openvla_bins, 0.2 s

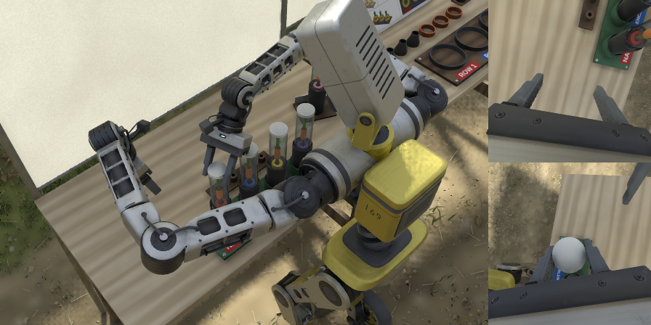R -67 30 1279, -26 90 34, -87 -37 32, 46. L -249 40 1331, 25 45 86, 65 58 -49, 85. Base. Camera 1261, -3 -62 -78

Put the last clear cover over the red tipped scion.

128 129 129 128 128 128 101 128 128 128 128 128 128 197 128 128 128
